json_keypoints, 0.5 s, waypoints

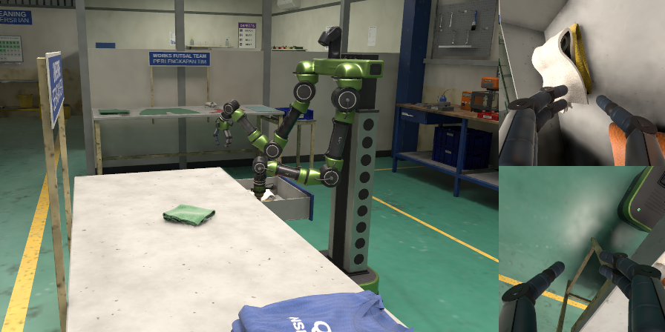R 484 -488 903, 0 0 -100, -53 85 0, 50, tips 0 -34 145, 12 33 146, -12 33 147. L 419 -21 694, -22 -69 -70, 22 66 -72, 42, tips 0 30 146, 12 -29 147, -12 -29 146. Base. Camera 1231 2202 1441, -31 -92 -23, -95 32 1
{"right": {"points": [483.1, -488.4, 1022.5, 502.4, -517.8, 902.5, 465.0, -458.1, 902.6], "thumb": [0.0, -34.3, 145.2], "index": [11.5, 33.4, 146.3], "middle": [-11.5, 33.2, 146.6]}, "left": {"points": [445.0, 61.6, 777.6, 425.5, -0.3, 672.1, 412.2, -40.9, 716.3], "thumb": [0.0, 30.0, 145.8], "index": [11.5, -28.6, 146.7], "middle": [-11.5, -28.7, 146.4]}, "base": [0.0, 0.0, 0.000]}

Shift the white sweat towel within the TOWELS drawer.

{"right": {"points": [483.0, -488.3, 1022.7, 502.3, -517.6, 902.7, 464.9, -458.1, 902.7], "thumb": [0.0, -34.5, 145.3], "index": [11.5, 34.1, 146.3], "middle": [-11.5, 33.8, 146.6]}, "left": {"points": [439.2, 44.3, 769.5, 419.6, -17.1, 663.6, 406.2, -58.5, 708.5], "thumb": [0.0, 30.5, 145.7], "index": [11.5, -29.3, 146.6], "middle": [-11.5, -29.3, 146.3]}, "base": [-0.1, 0.0, 0.000]}
